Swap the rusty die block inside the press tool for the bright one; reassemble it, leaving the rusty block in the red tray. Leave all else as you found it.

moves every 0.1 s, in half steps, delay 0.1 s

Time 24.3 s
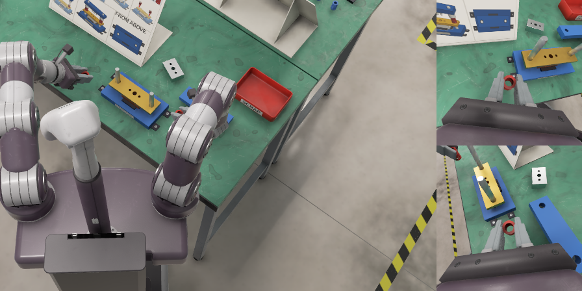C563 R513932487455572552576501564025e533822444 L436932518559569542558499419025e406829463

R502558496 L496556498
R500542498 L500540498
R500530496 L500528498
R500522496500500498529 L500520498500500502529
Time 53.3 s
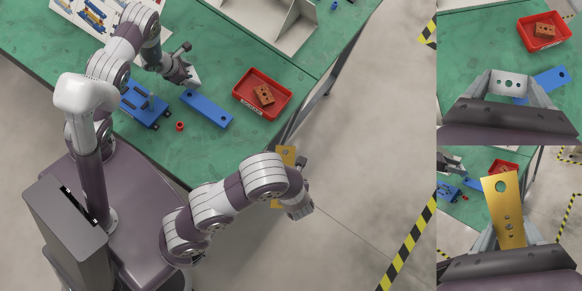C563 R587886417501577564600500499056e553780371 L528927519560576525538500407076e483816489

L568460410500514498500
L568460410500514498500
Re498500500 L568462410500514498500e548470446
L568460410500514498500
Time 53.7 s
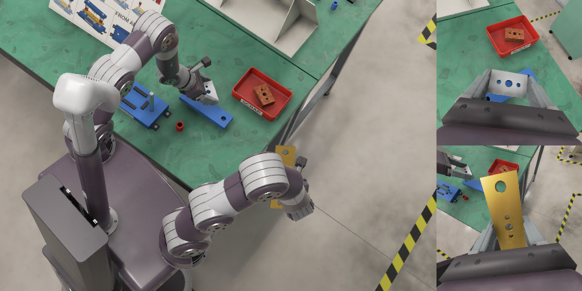C563 R587886417501577564600500499056e553780371 L541921503562576519530500404076e491811480

L566460410500514498500
L566458410500514498500
L568460410500514498500
L568460410498514498500
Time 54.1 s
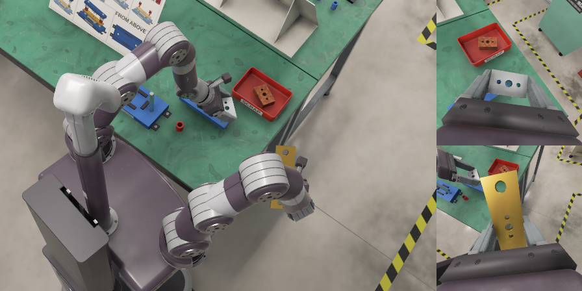C563 R587886417501577564600500499056e553780371 L557913482564576513519500402076e501803463

L564460412498514498500
L556462424500512498500
L548468438500510498500
L532476454500508498500
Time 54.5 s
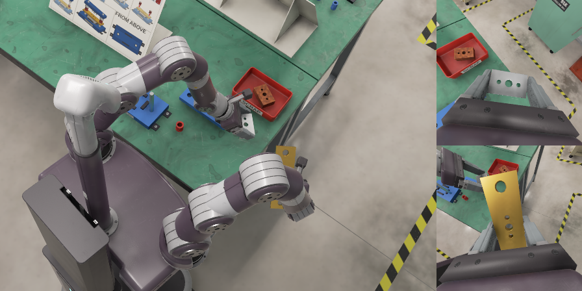C563 R587886416501577564600500499056e553780371 L569907467564576508512500401076e504800453

L518482472
L506488488
hold
hold
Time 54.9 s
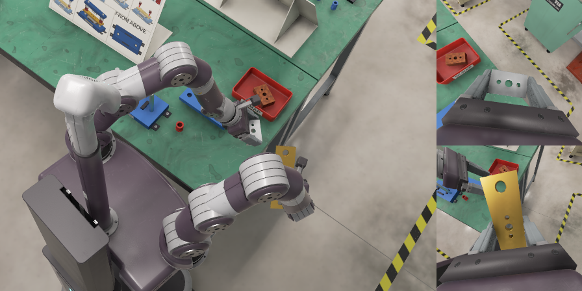C563 R587886417501577564600500499056e553780371 L573905462565576506509500400076e505799449

hold
L496494498
L494494498
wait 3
B500500502
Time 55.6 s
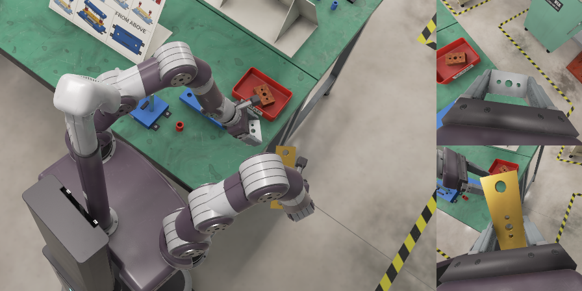C563 R587886416501577564600500499056e553780371 L573905462565576506509500400076e505799449

B499500509
B498501520
B497502531
B496502542
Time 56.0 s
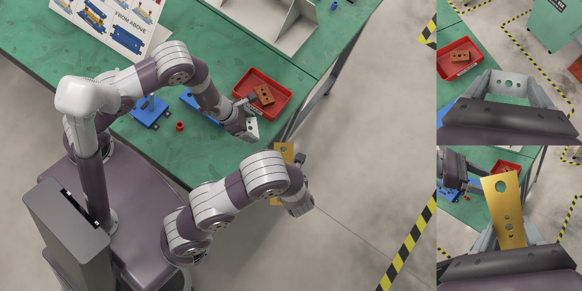C563 R585886420498577564600500503056e553780373 L569905466565576508513500401076e503799449

B495502551
B494502560
B494503567
B493503572
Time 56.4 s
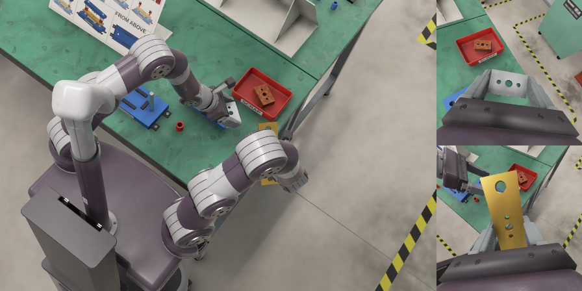C563 R574886439486577563598500521056e551780387 L550905481562576520531500405076e487799453

B493503577
L494494498 B492503580
B492503581
B492503580
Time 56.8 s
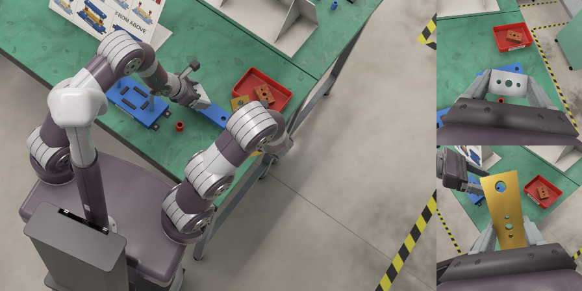C563 R556886460472577558590500543056e546780404 L522905494556576534553500415076e468799452

B493503578
B493503575
B493503571
B494503564
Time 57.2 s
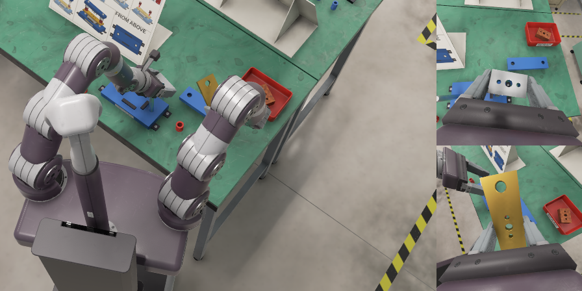C563 R534886475460577550578500562056e537780418 L494905501547576546570500429076e450799448

B495502557
B495502548
B496502538
B497501527
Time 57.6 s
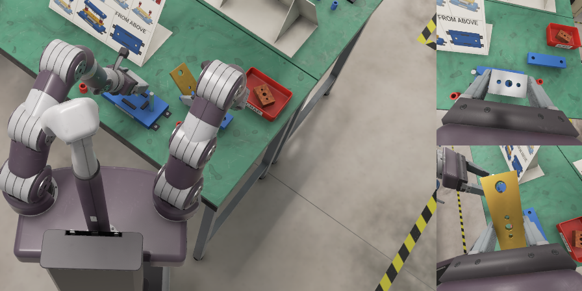C563 R518886481453577544568500573056e529780426 L475905502540576552580500440076e439799443

B499500516
hold
hold
hold
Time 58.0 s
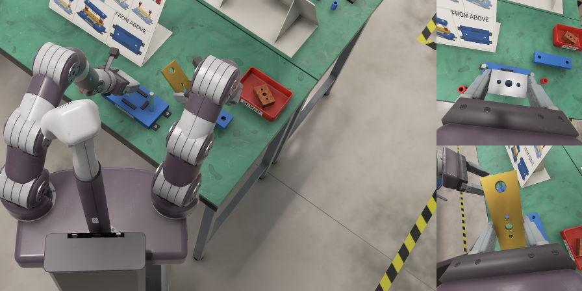C563 R515886483452577542566500575056e528780427 L471905502538576553581500442076e437799442

hold
hold
hold
hold
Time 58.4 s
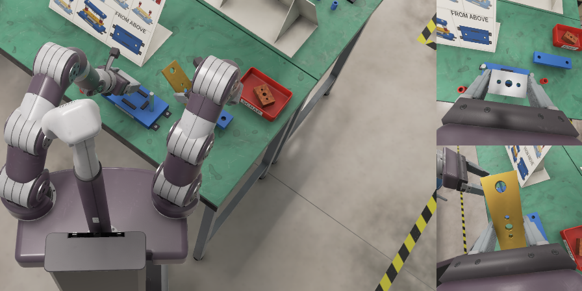C563 R515886483452577542566500575056e528780427 L471905501538576553581500442076e437799442

hold
L498502496
L498514496
L496532496
L496548496
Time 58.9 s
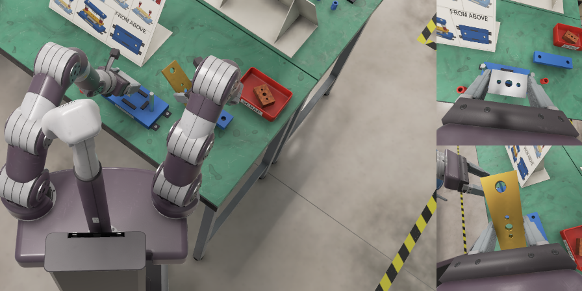C563 R515886483452577542566500575056e528780427 L471908502538576553581500442076e438802444

L498564496
L498576496
L496572494
L496558494
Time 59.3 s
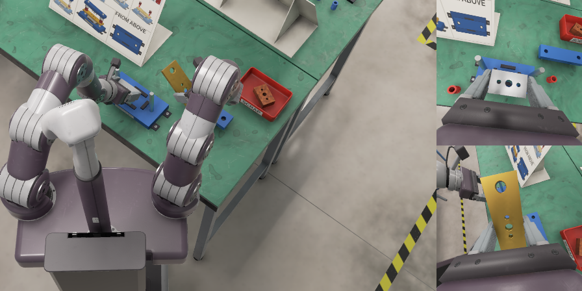C563 R515886483452577542566500575056e528780427 L471921502538576553581500442076e440811449

L496536494
L496520494
L496506496
hold
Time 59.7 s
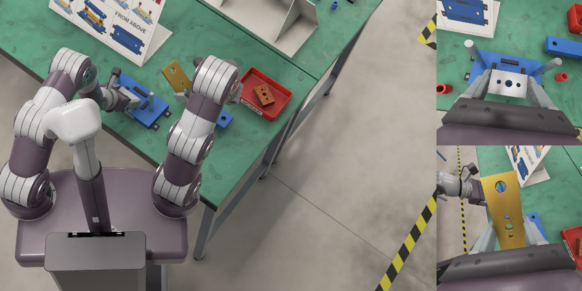C563 R515886483452577542566500575056e528780427 L471931501538576553581500442076e442820453

hold
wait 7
L496494498
hold
hold
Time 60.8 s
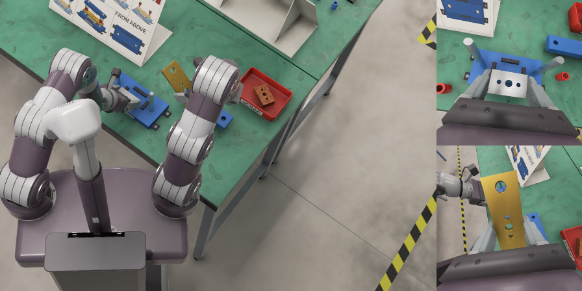C563 R515886483452577542566500575056e528780427 L471931502538576553581500442076e442820453

hold
L502498502
L508502510
L518506522
L524510530502502498500
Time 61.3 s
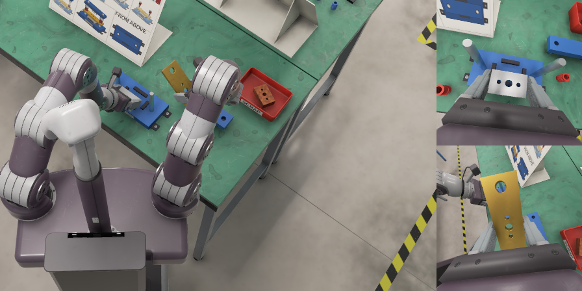C563 R515886483452577542566500575056e528780427 L472932503538576553581500442076e442821454

L522512530
L518512524
L510512514
L502512502
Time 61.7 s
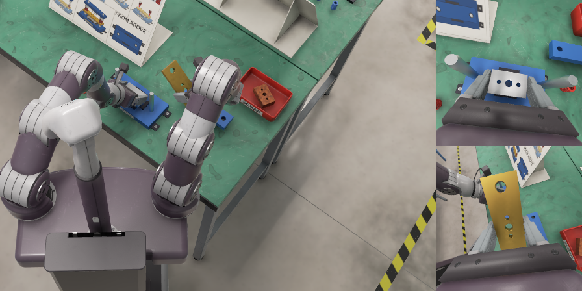C563 R515886483452577542566500575056e528780427 L477936510539575553581499441076e444827456

L496512496
L496508496
L498506496
L498506496
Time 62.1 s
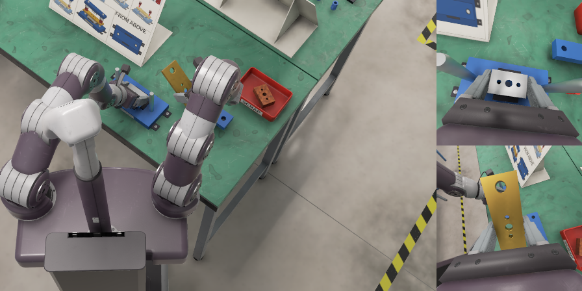C563 R515886483452577542566500575056e528780427 L477940510539575553581500441076e445831457

hold
hold
hold
hold
R498494496
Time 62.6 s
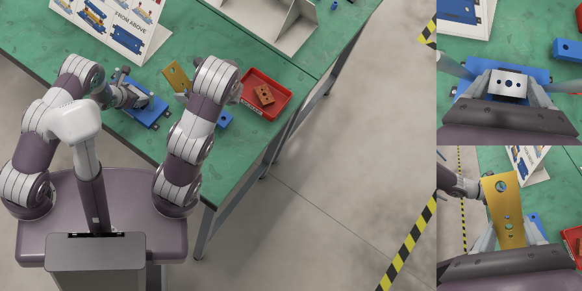C563 R515886483452577542566500575056e528780427 L478941510539575553581500441076e445832457

hold
hold
L498494496
hold
hold
L498494498
L498494496
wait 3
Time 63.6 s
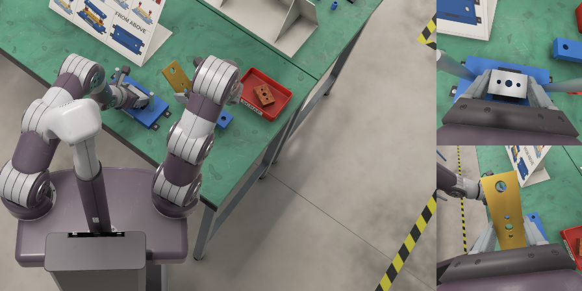C563 R515886483452577542566500575056e528780427 L477941510539575553581500441076e445832457

L498498498500500500514
L498500498500500500512
hold
L498500498
hold
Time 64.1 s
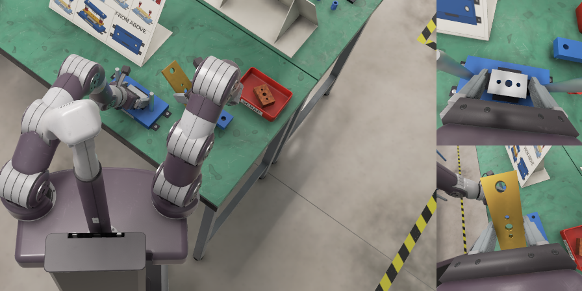C563 R515886482452577542566500575056e528780427 L477941510539575553581500441088e445832457

hold
L498496498
L498488496
L498476496
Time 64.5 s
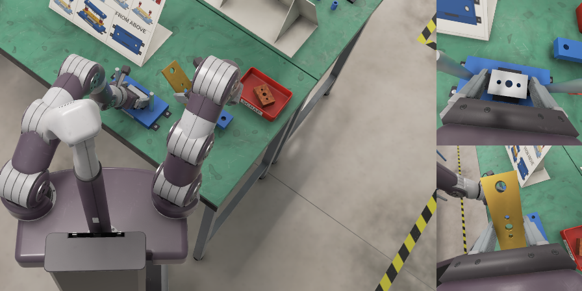C563 R515886483452577542566500575056e528780427 L477941511539575553581500441088e445832457

L496460496
R496496498 L492452490
R490500502498500498500 L482458474
R480506508496498494500 L470470460
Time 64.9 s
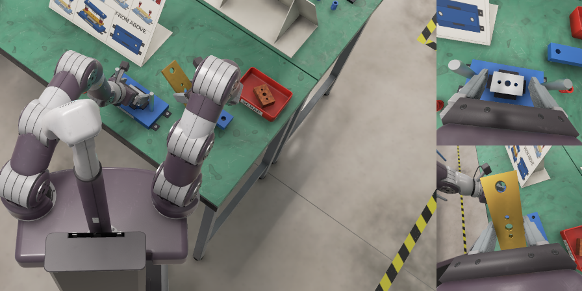C563 R515886483452577542566500575056e528780427 L477933509539575553581500441088e444825455

R464518518492498488500 L456478456500502500500
R450530528488498484500 L444486464500506500492
R436540538484496478500 L432498488500510498500
R426544544482494476500 L422508514502514496488
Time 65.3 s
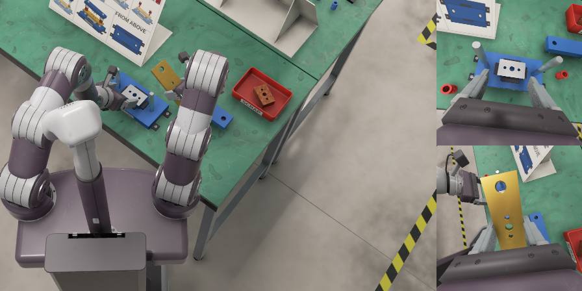C563 R507893488460585534565500576056e523782433 L467929501540575552579500439080e439819453

R422546546480494474500 L412514530504518496500
R422546548480494474500 L406514538504522498491
R422546550480494474500 L404516536504522498500
R426544548482496474500 L408514534504520498494
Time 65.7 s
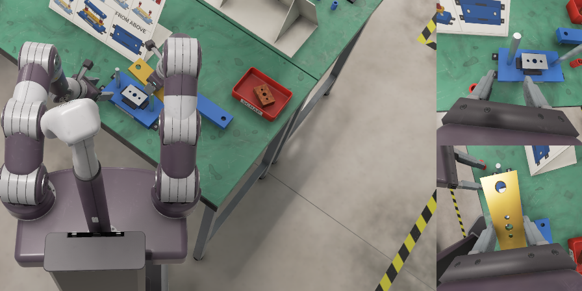C563 R491905498477596518561500579056e509790447 L449932509549573548570500429062e421823459

R436538542486496476500 L420512528504518498500
R448528532490496482500 L436508522502514498500
R466518522492498488500 L456506514502510498500
R480508512496500494500 L476502508502506500500
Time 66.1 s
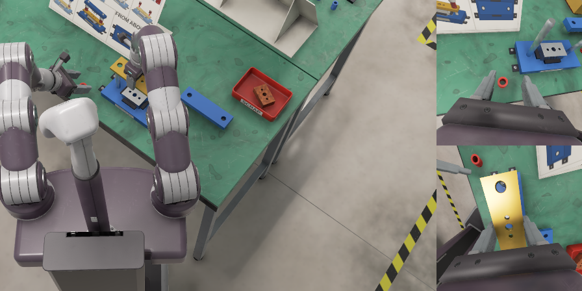C563 R478914507492600506559500581056e496802457 L432935515556571543561499421056e405829462

R492500504500500498500 L492500502
R500494500 L500496498500500500503
hold
L500498498500500500495
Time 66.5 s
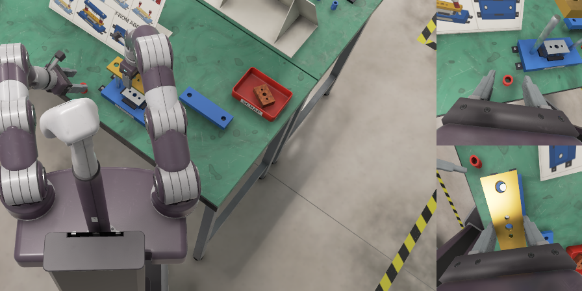C563 R477915508494600505559500581056e493806459 L430935516558570542559499419059e402831463

hold
hold
hold
hold
hold
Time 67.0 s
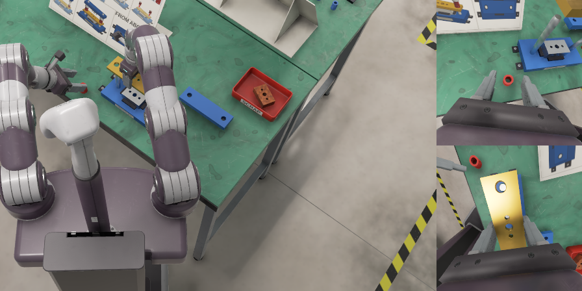C563 R477915508494600505559500581056e493806459 L430935516557570542559499419054e402831463

hold
hold
R502494498 L504498496
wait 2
R502494496 L502496498
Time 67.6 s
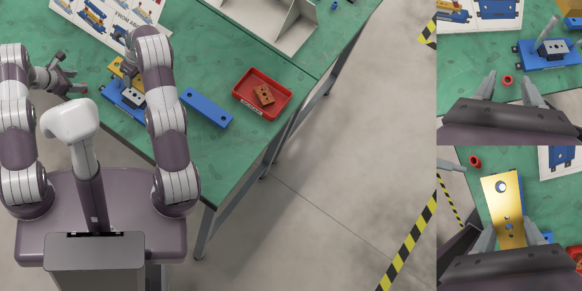C563 R477915508494600505559500581056e493806459 L431936516557570542559499419054e402831463

R502500496
R502506498
R502510498
R502512498
R500512496
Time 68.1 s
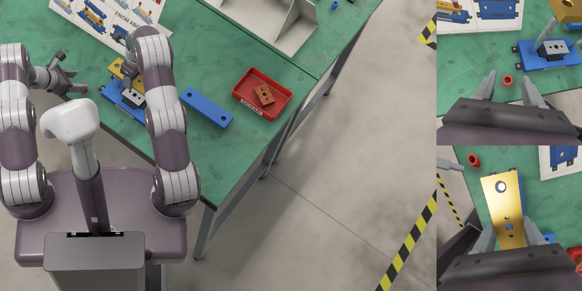C563 R477918508494600505559500581056e493808460 L431935516557570542559499419054e402831463

R500514496
R500520496
R502528496
R502538496
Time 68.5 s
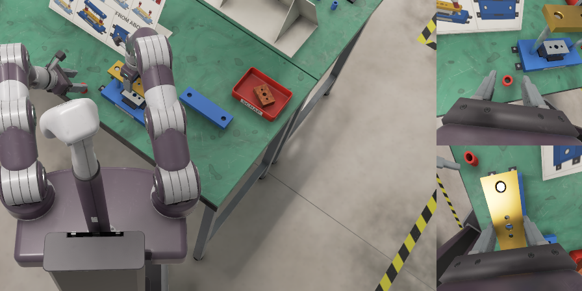C563 R477923508494600505558499581056e492812463 L431935516557570542559499419054e402831463

R502544498500500500500
R502546498
R502544498
R502536496
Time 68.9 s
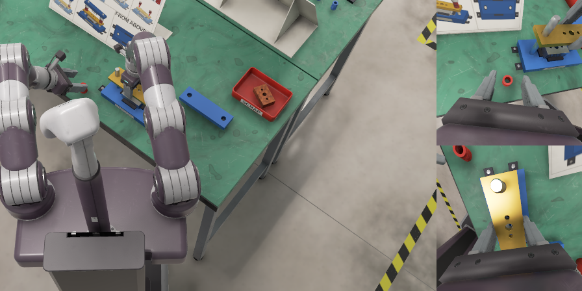C563 R477933509494600504558500581056e491818465 L431935516557570542559499419054e402831463

R502528498
R502518498
R502510498
R502502498
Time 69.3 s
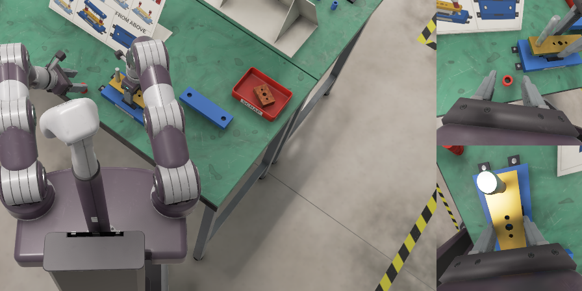C563 R477941508494600504558500581056e490825468 L431935516557570542559499419054e402831463

hold
hold
hold
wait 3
R502500496500500500524
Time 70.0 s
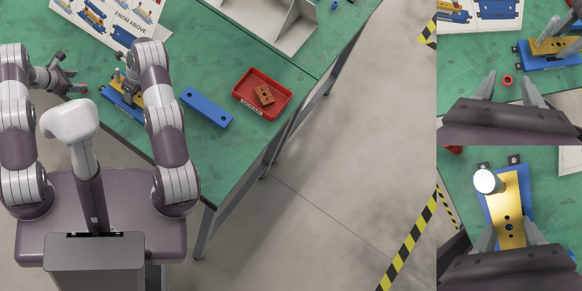C563 R477941508494600505558500581056e490825468 L431935516557570542559499419054e402831463

hold
hold
hold
hold
hold
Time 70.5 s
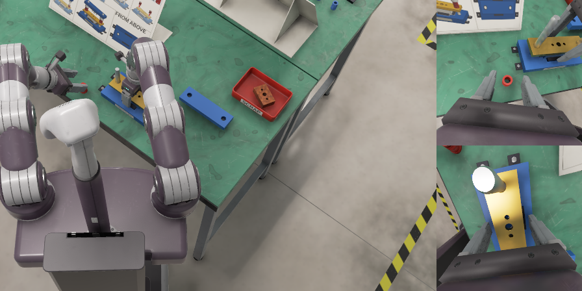C563 R477942508494600505558500581080e490825468 L431935516557570542559499419054e402831463

R502492498
R502484498
R500468498
R500448498
R500428498
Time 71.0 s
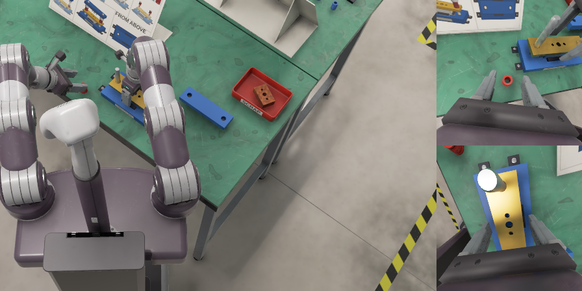C563 R477937508494600505558500581080e491820466 L431935516557570542559499419054e402831463

R502414496
R502414496
R506420496
R514442490502502504497
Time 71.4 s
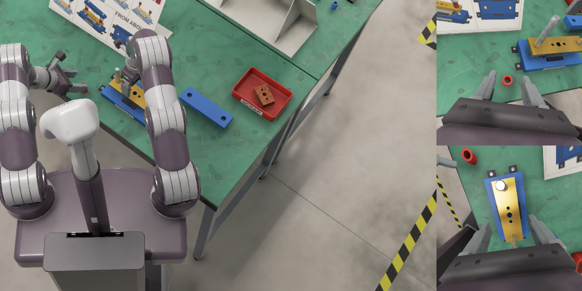C563 R477922508494600505558499581080e492810462 L431935516558570542559499419054e402831463

R524470484506504508500
R532496478510506512496
R540514472514508516500
R544524470516508518495
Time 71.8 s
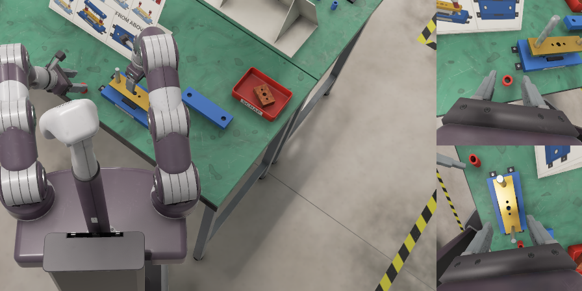C563 R482915505487599511561499579073e499801457 L431935516558570542559499419054e402831463

R546526472516508516500
R546526474514508514500
R544526474514508514500
R546528470516508516495
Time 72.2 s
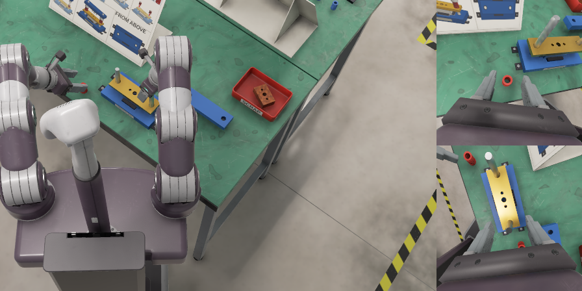C563 R492921499477595523566498575068e508804455 L431935516558570542559499419054e402831463

R558536462520510520500
R568542456522512522495
R572544454524512524500
R566540456522510522497
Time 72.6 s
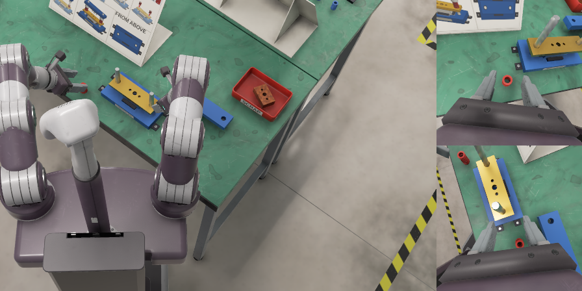C563 R504929492466586538572498569058e522815446 L431935515558570542559499419054e402831463

R556534462518510518500
R542526470514508514500
R526516480510506508500
R514508488504502504500
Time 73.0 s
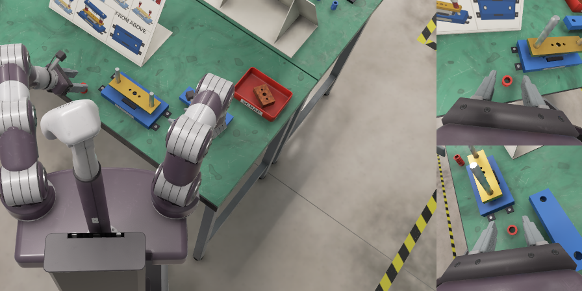C563 R514935485458576550576500564055e533823443 L431935516557570542559500419054e402831463

hold
R500500496500500500503
hold
R500498498500502500496
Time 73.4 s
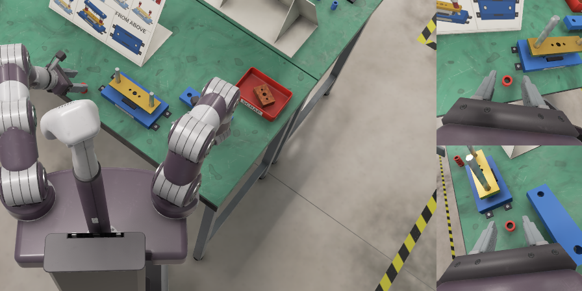C563 R516936484457574552577500564058e535825442 L431935516557570542559500419054e402831463

hold
R500498498500500500500
hold
hold
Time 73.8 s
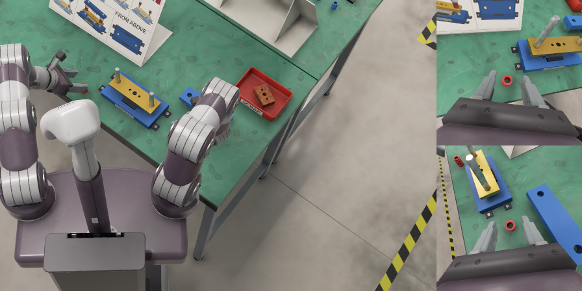C563 R516936484457574552577500563054e535825442 L431935516557570542559500419054e402831463

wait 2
R496506500 L504504500
R492514504 L508512504
R490524508 L512524508
R488534510 L512534510
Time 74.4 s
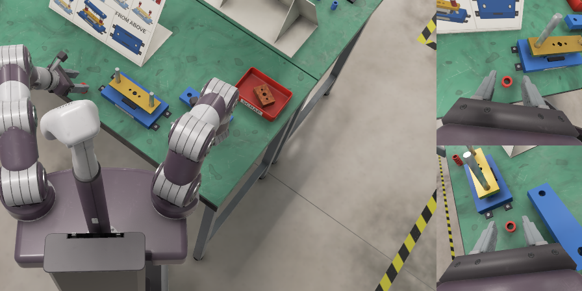C563 R515939485457574552577500563054e535828444 L432938517557570542559499419054e404834464

R490538508 L510538506
R494536504 L506536502
R498528500 L502528498
R500518498 L500518498
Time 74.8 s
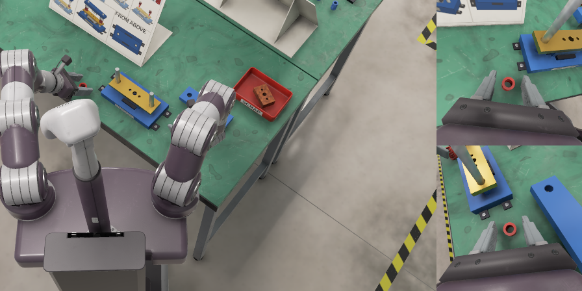C563 R513947486457574552577500564054e534836447 L434946518558570541559499419054e404842465

R500508498
hold
hold
R500498498500500500460 L500500498502500500460
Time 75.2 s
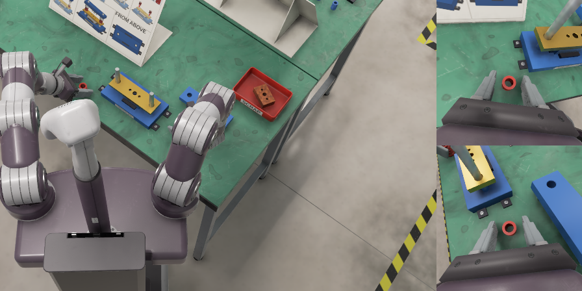C563 R513949486457574552577500563054e534837447 L434947518557570542559499419054e404843465

R500498498500500500460 L500500498502500500460
R500498498500500500461 L500498498500500500460
L500498498500500500490
L500498498500500500490
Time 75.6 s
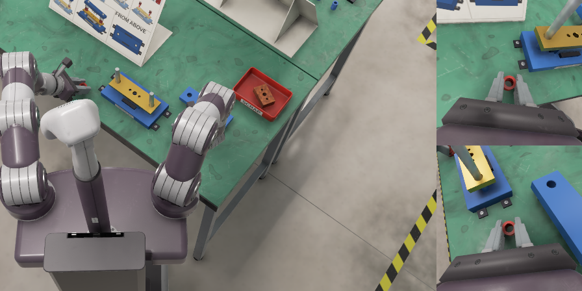C563 R513949486457574552577500563025e534837447 L434947518557570542559500419025e405843465

L498498496500500500490
hold
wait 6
L500498500
hold
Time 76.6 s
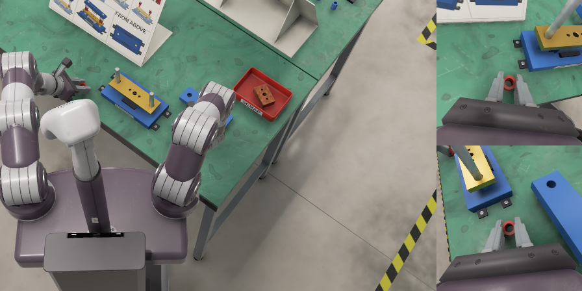C563 R513949486457574552577500563025e534837447 L434947518557570542559500419025e404843465

hold
hold
R500488498 L498488498
R498476498 L500474496
R496458498500498500500 L504452496
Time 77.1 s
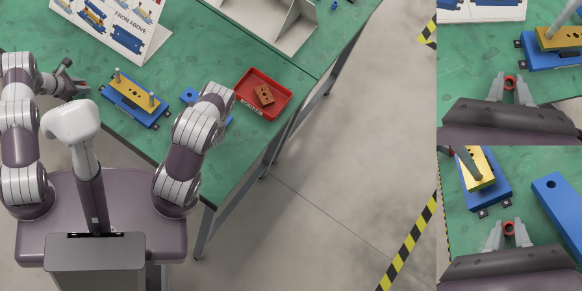C563 R513948486457574552577500563025e534836447 L434947518557570542559500419025e404843465

R490440500500494500500 L510434494
R478422504500486500500 L528420488
R464408510500480502500 L546412482
R460404512500478502500 L556408478
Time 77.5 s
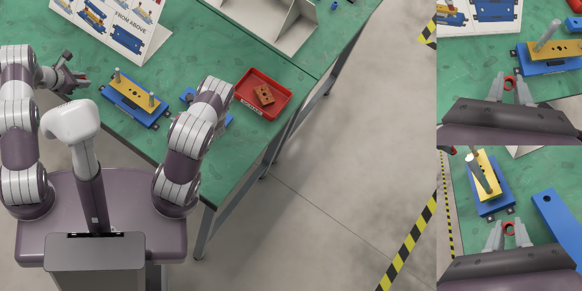C563 R511936487455574550574499567025e532825445 L437934517557570543560500420025e407830463

R460406512500476502500 L560408478
R464416510500478502500 L554418480
R470432506500482502500 L542434484
R478452504500488500500 L530454490
